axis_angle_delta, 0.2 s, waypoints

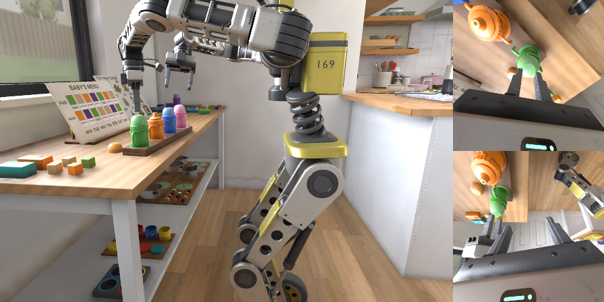R 405 -117 1031, -1 59 -81, -97 -21 -13, 70. L 520 -10 958, 0 0 -100, -42 91 0, 25. Base. Camera 104 897 1061, 12 -96 -26, -99 -12 0

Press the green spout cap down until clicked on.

right position: 0.0 0.0 0.0
left position: 0.0 0.0 -0.4; rotation: -0.25 -0.88 0.42 0.1; gripper: 0.0
